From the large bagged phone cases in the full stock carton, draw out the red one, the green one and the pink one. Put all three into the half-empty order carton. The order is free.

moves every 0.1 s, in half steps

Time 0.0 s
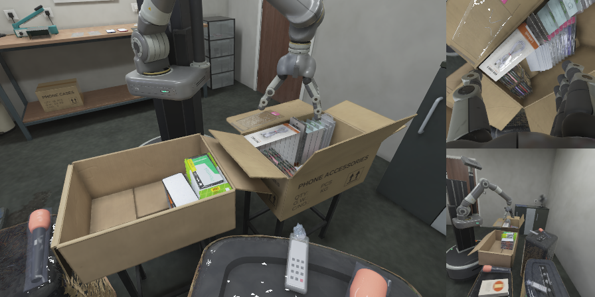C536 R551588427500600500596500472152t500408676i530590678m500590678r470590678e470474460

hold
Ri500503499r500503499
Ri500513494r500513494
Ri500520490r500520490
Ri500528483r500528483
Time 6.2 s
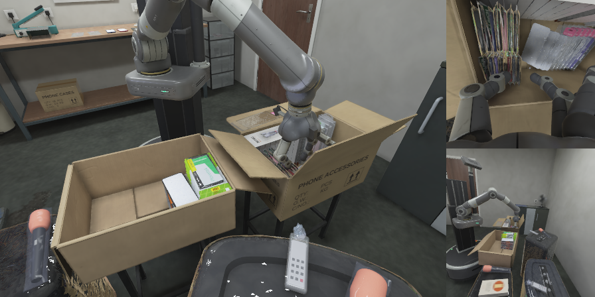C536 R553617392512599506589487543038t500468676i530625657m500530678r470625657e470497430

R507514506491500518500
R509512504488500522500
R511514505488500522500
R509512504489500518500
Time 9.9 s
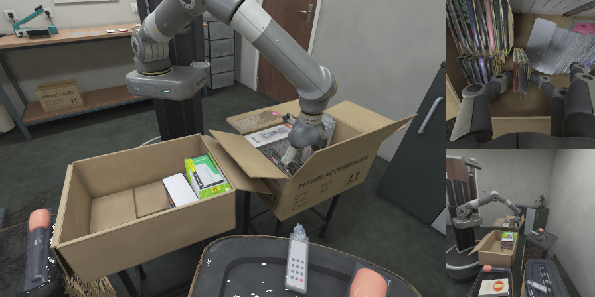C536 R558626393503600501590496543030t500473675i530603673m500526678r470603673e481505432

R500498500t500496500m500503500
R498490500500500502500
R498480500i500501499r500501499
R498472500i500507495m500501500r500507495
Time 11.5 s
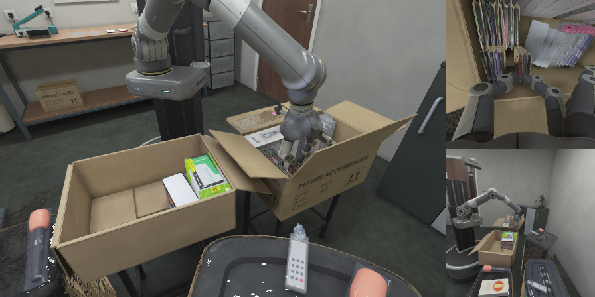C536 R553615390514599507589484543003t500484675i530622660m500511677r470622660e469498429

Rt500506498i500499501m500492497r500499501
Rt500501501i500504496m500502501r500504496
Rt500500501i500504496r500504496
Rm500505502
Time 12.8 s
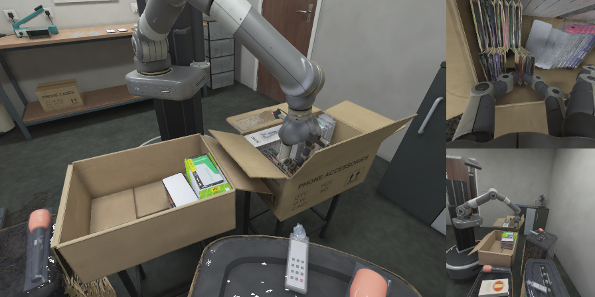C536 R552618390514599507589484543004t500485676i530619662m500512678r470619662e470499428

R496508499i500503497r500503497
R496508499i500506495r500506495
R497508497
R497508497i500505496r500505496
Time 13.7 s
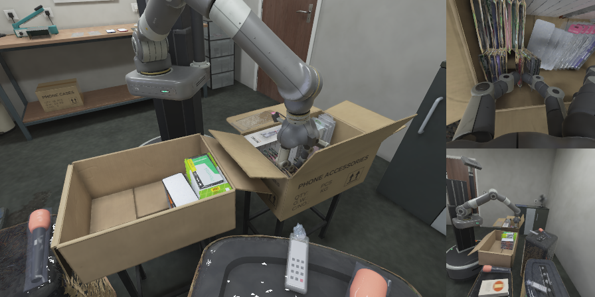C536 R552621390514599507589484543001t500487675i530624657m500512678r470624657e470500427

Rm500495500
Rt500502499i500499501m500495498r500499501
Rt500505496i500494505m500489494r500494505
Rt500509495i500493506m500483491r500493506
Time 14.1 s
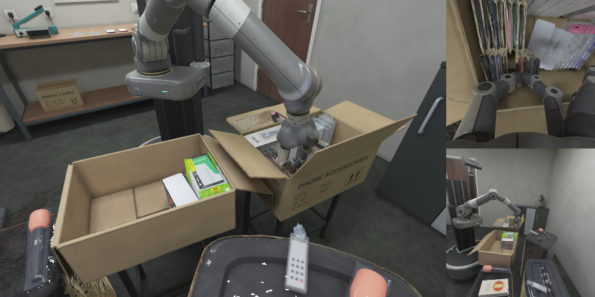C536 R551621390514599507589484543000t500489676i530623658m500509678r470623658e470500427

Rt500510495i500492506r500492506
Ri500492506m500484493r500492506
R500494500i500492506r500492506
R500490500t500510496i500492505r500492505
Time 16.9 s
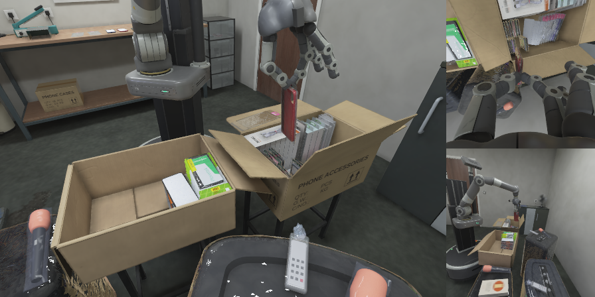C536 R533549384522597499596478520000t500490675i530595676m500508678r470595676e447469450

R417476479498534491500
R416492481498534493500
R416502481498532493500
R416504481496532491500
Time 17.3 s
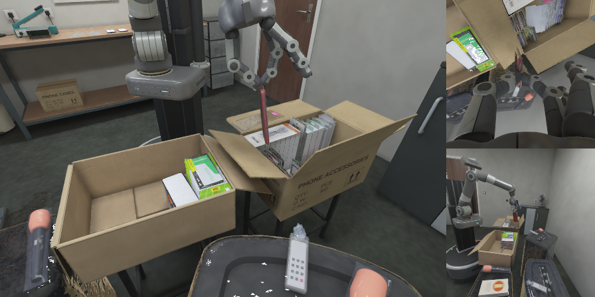C536 R514547379528596491596472495000t500490675i530595676m500508678r470595676e437462461

R414504480496534491500
R416504481498534493500
R415506478498534493500
R411508477496534491500
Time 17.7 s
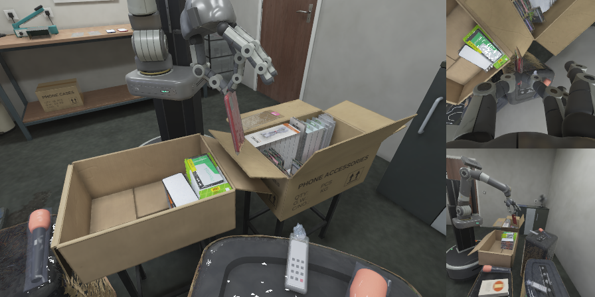C536 R498548375530594482591466474000t500490675i530595676m500508678r470595676e431457471

R407508478496532491500
R403510477496532493500
R401512475496530493500
R403514477498528493500
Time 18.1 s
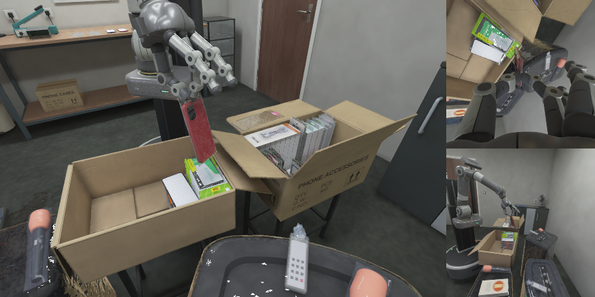C536 R476551370531591471579459455000t500490675i530595676m500508678r470595676e427456479

R403514475498526493500
R403516475498526493500
R403516477497526495500
R403514477497528495500
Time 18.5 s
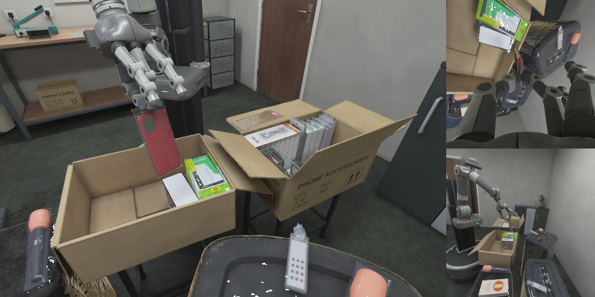C536 R455554364529589464566454440000t500490675i530595676m500508678r470595676e425455481

R403514475496528493500
R401516475496526493500
R401516477498526493500
R403518475498526493500
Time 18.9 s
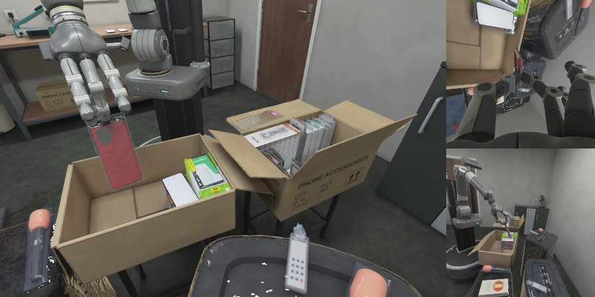C536 R430558358525586455547449428000t500490675i530595676m500508678r470595676e422456478

R408526474497526495500
R413538476497524495500
R433560479497518495500
R451580481499512498500
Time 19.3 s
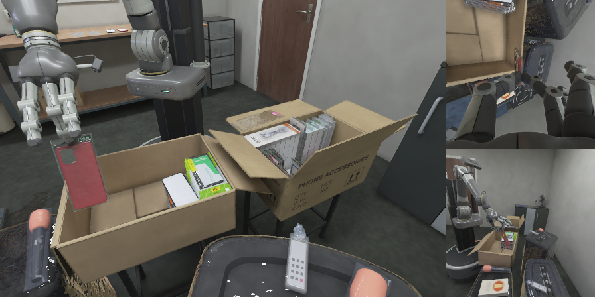C536 R413569353521584450533446423000t500490675i530595676m500508678r470595676e417458471

R475594485498506500500
R492600490
R498600491e470530439
R501592490
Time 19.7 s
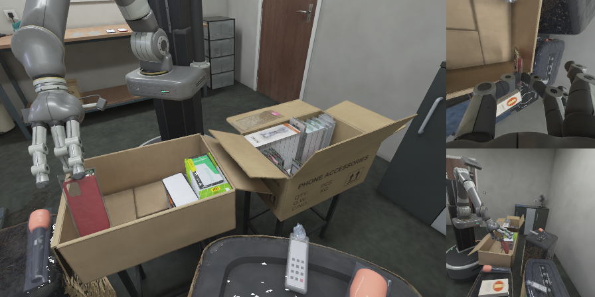C536 R410591350521584450532446422000t500490675i530595676m500508678r470595676e410464457

R502574492
R501554496
R500528498
hold
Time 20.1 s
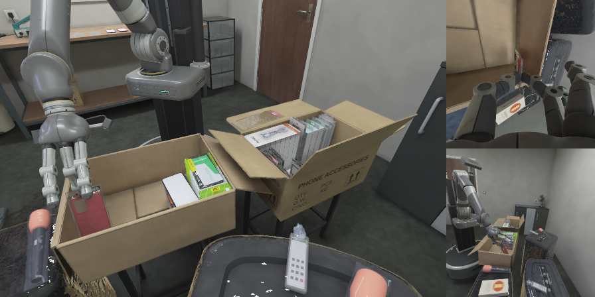C536 R410601349520584449532446422000t500490675i530595676m500508678r470595676e403469450

hold
R502500500
hold
hold
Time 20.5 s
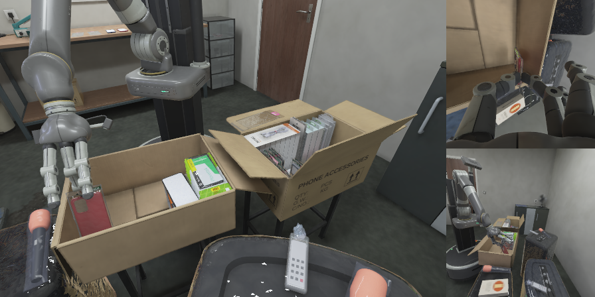C536 R410601349520584449532445423000t500490675i530595676m500508678r470595676e403469450

R511512499500502500500
R519526497
R522536495
R518536494
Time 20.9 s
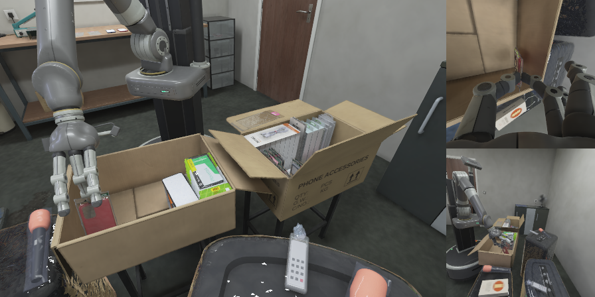C536 R413606349520584449531446422000t500490675i530595676m500508678r470595676e400471446

R512536495
R507534496
R503532495
R503528495t500508497m500488495
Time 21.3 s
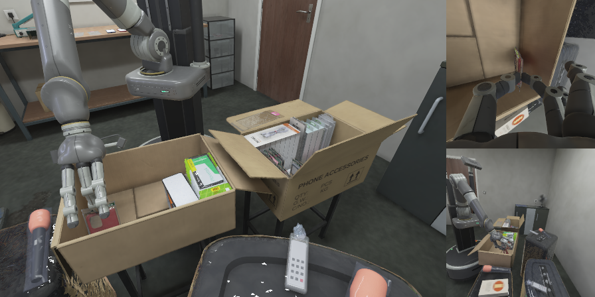C536 R415614347520584449531446422000t500490675i530595676m500508678r470595676e393477442

Rt500503499m500496498
R500498498t500499500m500501500
R500494498499500498500t500498500m500502500
R500496498497502497500t500496500m500503500
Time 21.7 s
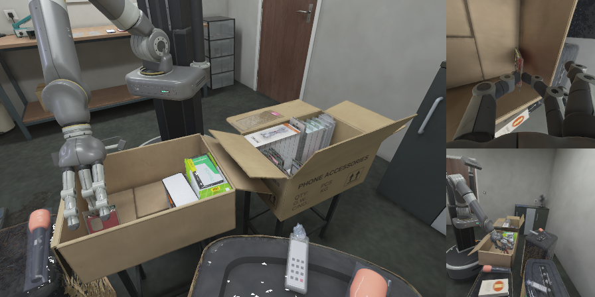C536 R416615347520583449531445423000t500488676i530595676m500511678r470595676e390479442

R500500502496500499500t500496500m500504500
R497502505496500499500t500488500i500514492m500512500r500514492
R494510517t500481500i500520489m500519500r500520489
R489518528498500500500t500483500i500522486r500522486e424534522
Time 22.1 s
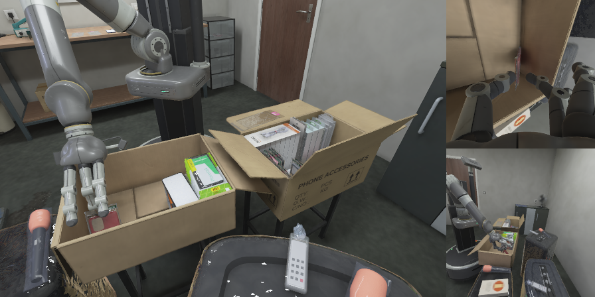C536 R415616349521582447530443424026t500475676i530610668m500524678r470610668e379483444

R485530533500500500500t500488500i500516488r500516488e423542519
R484544539504500501500i500511492r500511492e439542513
R486556540508500502500m500502500
R487562536511500505500i500504497r500504497
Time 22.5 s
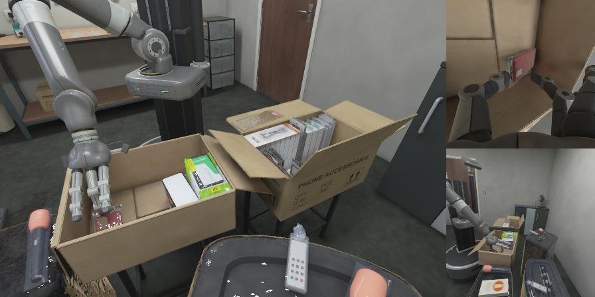C536 R412625357520584449531445422041t500466676i530623658m500531678r470623658e366492447

R487564528515500506500
R493562521517500506500
R497546514513500505500e544500458
R498526508509500504500e543494468
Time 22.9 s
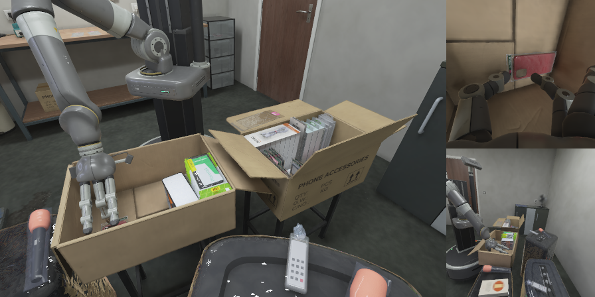C536 R410639362516590459533456416042t500466676i530625657m500532678r470625657e372494438

R498516501509500504500e551486470
R503520505512500503500e572484463
R503526511512500503500e594482456
R501516502507500504500e608482458
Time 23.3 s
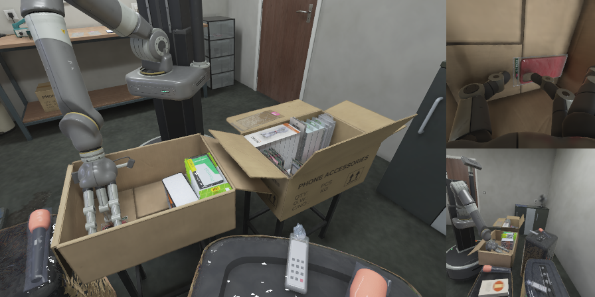C536 R410644363514593466534463414042t500466676i530625657m500532678r470625657e386491430

R498506493505500505500
R499504496507500504500e611490469
R500504502513500505500e610496473
R498506508514500508500
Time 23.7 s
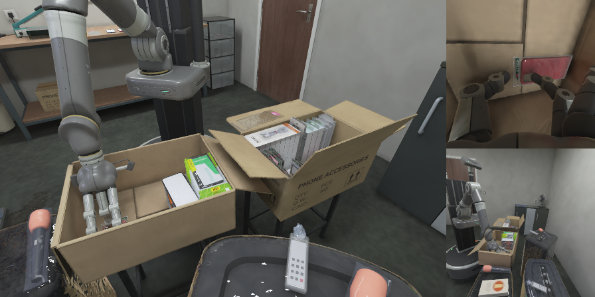C536 R410644363511595472535470411042t500466676i530625657m500532678r470625657e410489423

R496506507514500508500
R496502509517500506500
R494498515518500509500e577512491
R492498514516500508500
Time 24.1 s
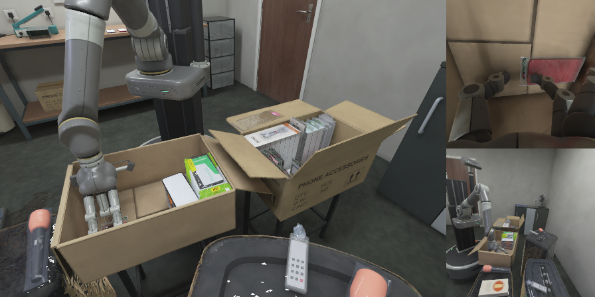C536 R408644366506599485536483408042t500467676i530625657m500532678r470625657e427491420

R496500509
R500500502
hold
hold
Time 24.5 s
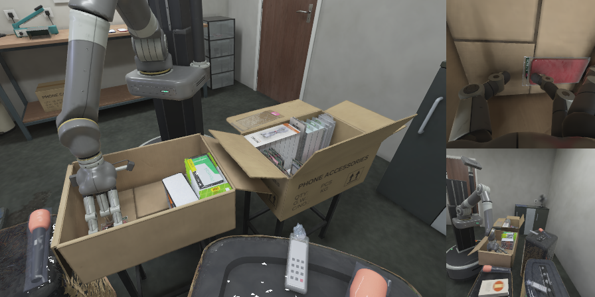C536 R408644366505599487536486408042t500467676i530625657m500532678r470625657e431492420

R500478500
R500454502t500501500m500499500
R502438500500498500500t500503499i500498502m500494498r500498502
R504434499500494500500t500501500i500500499m500499500r500500499
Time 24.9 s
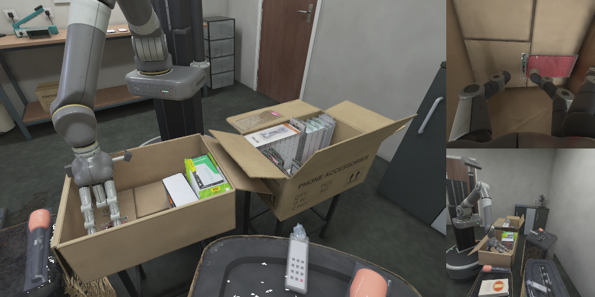C536 R408634366505599486538485409038t500468675i530624657m500529677r470624657e433486425

R508420494500486500500
R513408491498478500500
R517400490499476498500i500503497r500503497e509454554
R519398490500474498500i500503497r500503497
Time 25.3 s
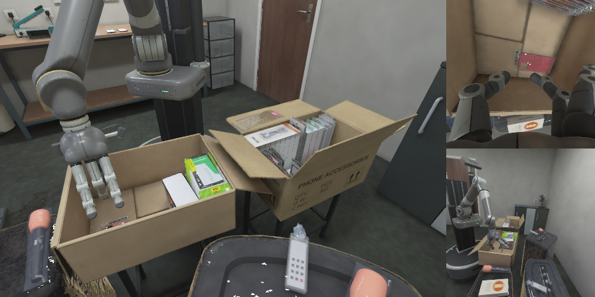C536 R411616365508599486550484415039t500467676i530620661m500530678r470620661e435476436

R525400490500472500500i500503497r500503497
R531404493498472500500
R552422507499470498500i500503497r500503497
R576444519500468498500i500503497r500506495
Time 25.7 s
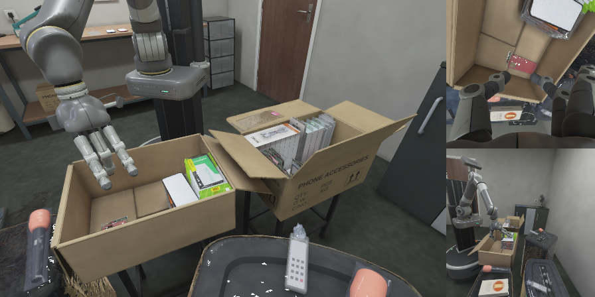C536 R419596364512598486567482428039t500467676i530618662m500530678r470618662e434467448

R591462530500470498500i500503497
R596474535500472498500i500503497r500505496
R596478535500472498500r500503497
R596480535502472500500i500505496
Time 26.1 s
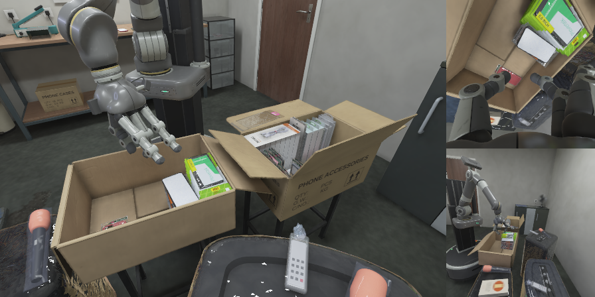C536 R442588373515598490583481447039t500467676i530615665m500530678r470624658e436462459

R596480535502472500500i500506495
R598482538500472498500e515492529
R598488538500472498500i500505496e517496523
R598490536500472498500i500505496e516498517
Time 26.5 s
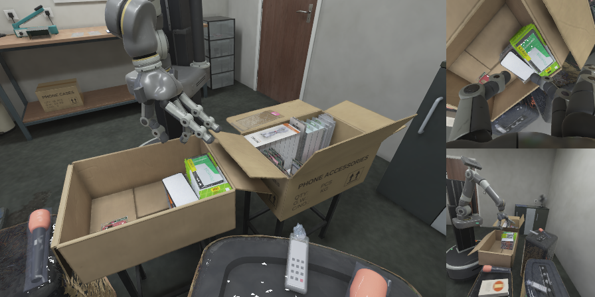C536 R464585381517598494592482467039t500467676i530620661m500530678r470625657e440460465

R596494535500472498500i500505496
R598498538500470498500i500503497
R598500536500470498500
R598500536500472498500
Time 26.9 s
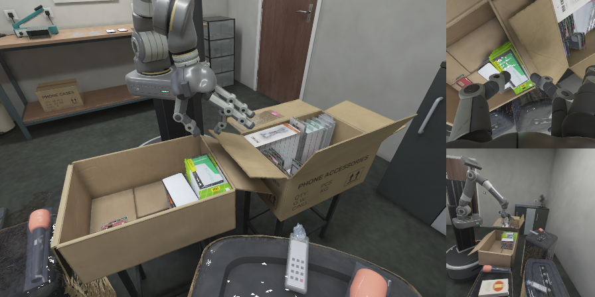C536 R483584388519598497597481486039t500467676i530624658m500530678r470625657e444461467

R598500538500472498500
R598500538500472498500
R598504536500472498500
R598510536500472498500
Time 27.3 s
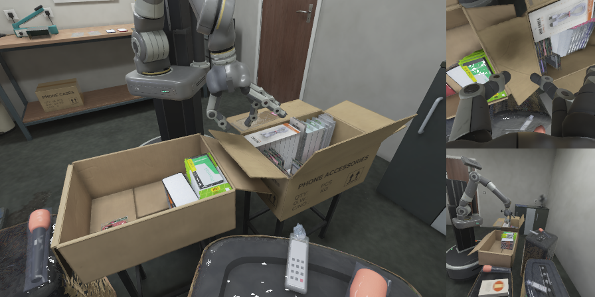C536 R508585397519598502598481510039t500467676i530624657m500530678r470625657e450463466

R596520535500472498500e544518489
R592532536500472498500
R589544533499474498500
R583550530499476498500
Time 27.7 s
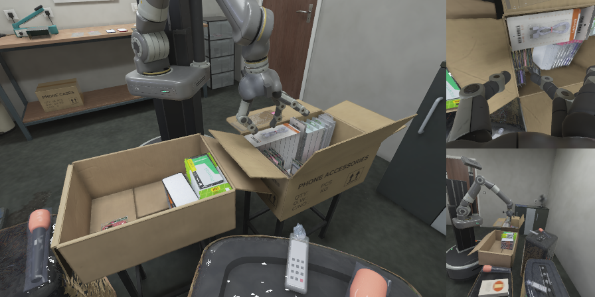C536 R529593404519598506593480530039t500467676i530624657m500530678r470625657e461468462

R577554528500478498500
R568556526500480498500
R547550518499486496500
R528544511499492498500
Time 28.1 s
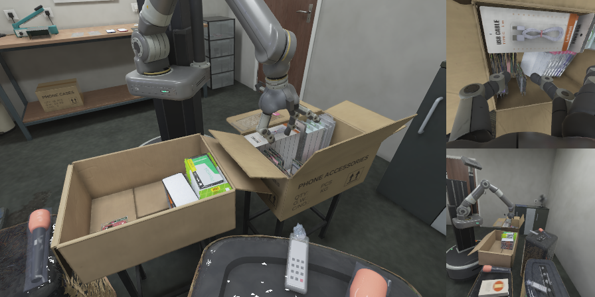C536 R542605409518598509588479542039t500467676i530624657m500530678r470625657e471476457

R512540503
R504538501e517516492
R500522500500500498500
hold
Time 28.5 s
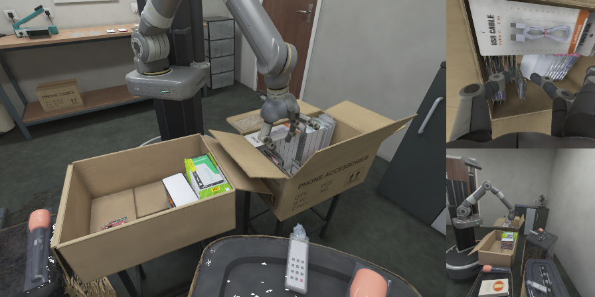C536 R543611410519598509588479543039t500467676i530624657m500530678r470625657e474479454

hold
hold
hold
R498510501500502500500
R498520501500506500500
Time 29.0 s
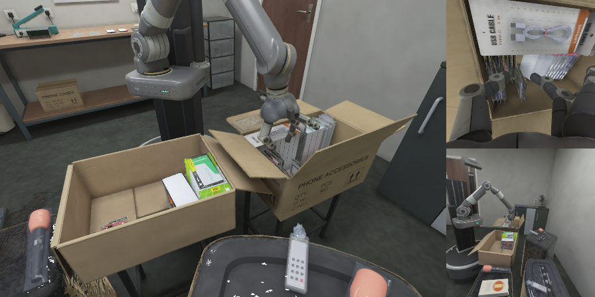C536 R543612410519598509588479542039t500467676i530624657m500530678r470625657e474479454

R500522502
R501518502498504501500
R501514502497502505500
R503510503496500507500
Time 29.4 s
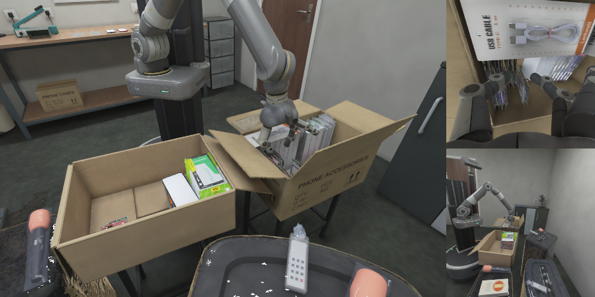C536 R543616410517598507590481540039t500468676i530624657m500530678r470625657e477481454

R504510501496500509500
R505512503495500513500
R507514504493500519500
R509512504490500522500t500498501
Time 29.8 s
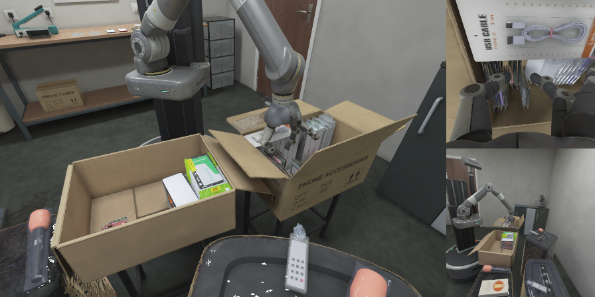C536 R544618411507600504591492540038t500469675i530624657m500530678r470625657e484484458

R509512504488500522500
R511512507489500520500
R509516506492500516500
R509518504495500513500
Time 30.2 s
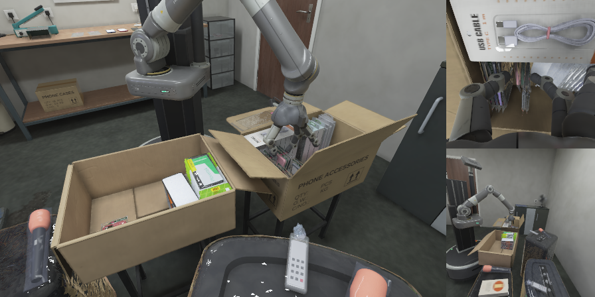C536 R546622412492600496591509540040t500467676i530624657m500530678r470625657e493490464

R508518502495500511500
R507520504495500511500
R507518506495500511500
R507516504496500509500
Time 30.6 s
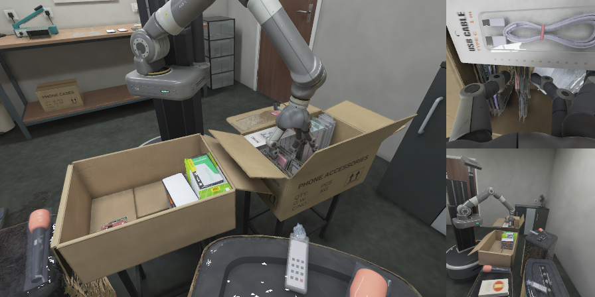C536 R547626413483598493590518539040t500467676i530624657m500530678r470625657e499496467

R503510503497500505500
hold
R500500500
Rt500505500m500496500
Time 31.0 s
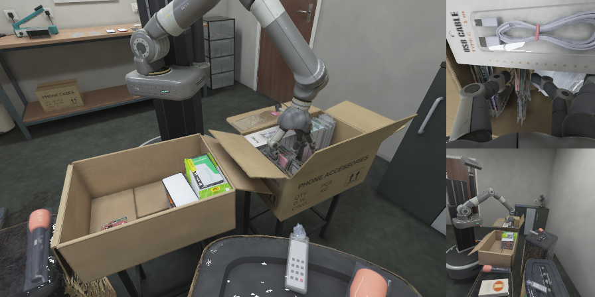C536 R548627413481598491590521539040t500467676i530624657m500530678r470625657e501498468

Rt500506500m500495500
Rt500506500m500495500
Rt500502499m500498499
Rt500505498i500497502m500492498r500497502
